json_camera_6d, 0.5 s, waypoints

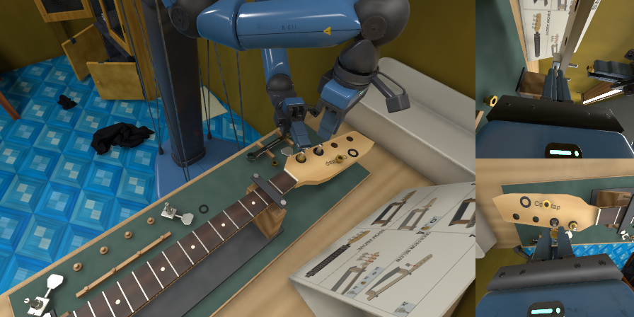R 186 -59 553, -5 62 78, -68 55 -48, 16. L 160 -34 653, 17 78 -60, 6 -62 -78, 4. Base. Camera 605, 6 -62 -78
{"right": {"position": [0.186, -0.059, 0.553], "rotation": [0.728, 0.560, -0.395, -0.683, 0.548, -0.483], "gripper": 0.016}, "left": {"position": [0.160, -0.034, 0.653], "rotation": [0.984, -0.094, 0.149, 0.059, -0.618, -0.784], "gripper": 0.004}, "base": [0.000, 0.000, 0.000]}

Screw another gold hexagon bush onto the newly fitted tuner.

{"right": {"position": [0.185, -0.047, 0.572], "rotation": [0.728, 0.560, -0.396, -0.683, 0.548, -0.483], "gripper": 0.000}, "left": {"position": [0.160, -0.034, 0.652], "rotation": [0.984, -0.095, 0.148, 0.058, -0.620, -0.783], "gripper": 0.000}, "base": [0.000, 0.000, 0.000]}
